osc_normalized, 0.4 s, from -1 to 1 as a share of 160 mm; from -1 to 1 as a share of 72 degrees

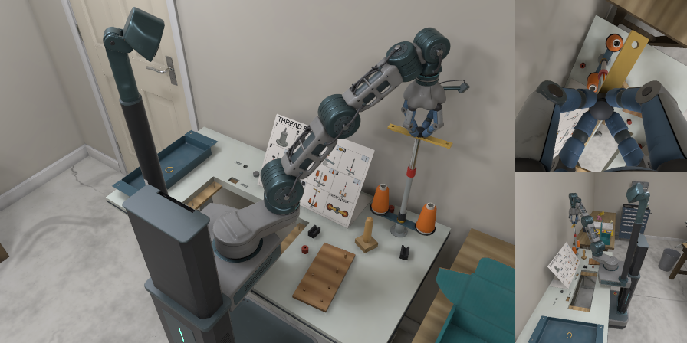R 523 -345 446, 6 -4 -100, -95 31 -7, 22, tips 0 -20 156, 21 0 157, 0 21 156, -20 0 156. Base. Camera -571 -647 1206, 58 50 -65, 60 -79 -7

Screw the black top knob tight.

[0.002, 0.000, 0.056, -0.009, -0.017, 0.000, 0.39, 0.000, -0.177, 0.035, 0.201, 0.003, 0.057, -0.006, 0.198, 0.052, -0.206, 0.003, 0.055, 0.000, 0.000, 0.000]
